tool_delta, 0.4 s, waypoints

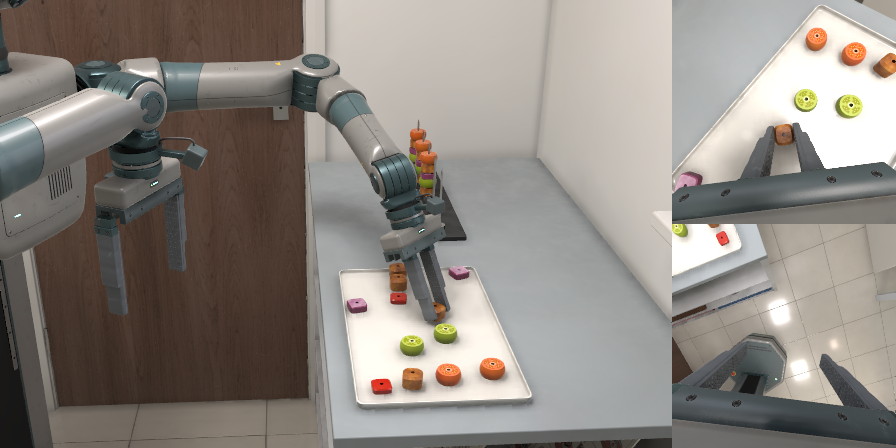R -260 569 1068, 0 100 0, -41 0 -91, 128. L 185 800 1396, 31 91 -27, -65 0 -76, 32. Base. Camera 1644, 0 41 91, 100 0 0

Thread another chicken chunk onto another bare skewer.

R500500500 L502483448502500496498 B500500500
